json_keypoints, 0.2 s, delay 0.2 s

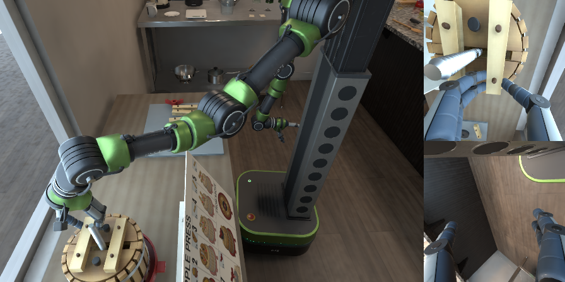R -73 -235 588, -75 -13 -64, 65 -7 -75, 126, tips 0 -75 146, 12 74 147, -12 74 147. L 646 664 1005, -4 -1 -100, 99 12 -4, 20, tips 0 18 145, 12 -19 146, -12 -18 147. Base. Camera 310 998 1604, 6 -74 -67, -100 -7 0
{"right": {"points": [17.9, -218.6, 665.3, -120.4, -229.6, 643.2, -24.8, -239.8, 533.2], "thumb": [0.0, -74.9, 145.6], "index": [11.5, 73.7, 146.7], "middle": [-11.5, 73.7, 146.7]}, "left": {"points": [651.3, 664.7, 1125.4, 666.2, 666.0, 1004.7, 626.7, 661.4, 1006.3], "thumb": [0.0, 18.4, 144.5], "index": [11.5, -18.9, 146.2], "middle": [-11.5, -18.2, 146.9]}, "base": [0.0, 0.0, 0.000]}

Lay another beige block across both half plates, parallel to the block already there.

{"right": {"points": [18.0, -218.8, 665.3, -120.3, -229.8, 643.2, -24.7, -239.8, 533.1], "thumb": [0.0, -74.8, 145.6], "index": [11.5, 73.6, 146.8], "middle": [-11.5, 73.6, 146.8]}, "left": {"points": [652.0, 663.1, 1121.8, 657.1, 663.5, 1001.2, 632.3, 661.1, 1002.7], "thumb": [0.0, -1.6, 135.5], "index": [11.5, -0.4, 138.7], "middle": [-11.5, 3.8, 138.0]}, "base": [-0.1, 0.1, 0.000]}
